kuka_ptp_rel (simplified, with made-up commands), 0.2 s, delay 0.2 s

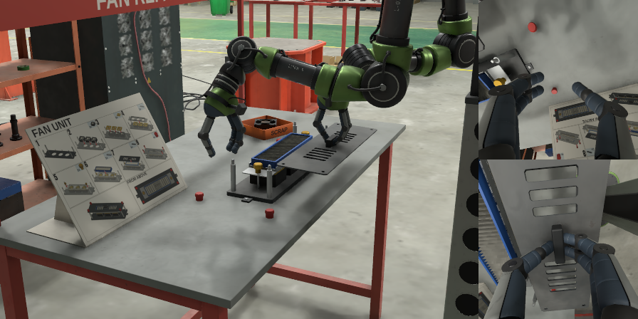R joints -55 -17 113 -33 -72 -122, 307 -1 130, 0 0 -100, -100 -1 0, 9, tips 0 -13 144, 12 14 146, -12 13 146. L joints 9 -2 107 -32 -81 -126, 470 345 178, 0 0 -100, 42 91 0, 43, tips 0 31 145, 12 -30 147, -12 -30 147. Torso joints 836. Base. Camera -261 1616 647, 45 -83 -32, -88 -47 -1

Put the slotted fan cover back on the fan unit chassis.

R: PTP_REL {A1 6.35, A2 5.24, A3 -4.42, A4 3.09, A5 2.18, A6 -6.03}
R: GRIP(0.0)
R: SET_thumb({thumb_x 0.0, thumb_y -0.1, thumb_z 1.4})
R: SET_index({index_x 0.0, index_y -0.9, index_z -0.1})
R: SET_middle({middle_x 0.0, middle_y -1.1, middle_z -0.6})
L: GRIP(43.9)
